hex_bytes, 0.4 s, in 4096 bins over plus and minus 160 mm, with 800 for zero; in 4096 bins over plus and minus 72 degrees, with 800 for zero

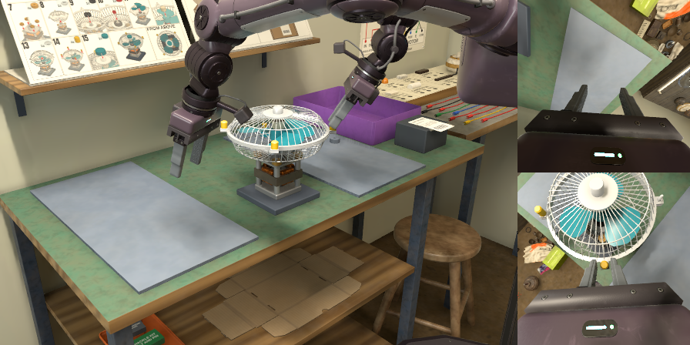R 172 385 1159, -53 85 5, 10 0 99, 25. L -145 391 926, -27 96 13, -43 0 -90, 60. Base. Camera 589, 0 41 91, 100 1 0

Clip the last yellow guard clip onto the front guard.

99D868632800800800BAF8048027FC80080080074B800800800
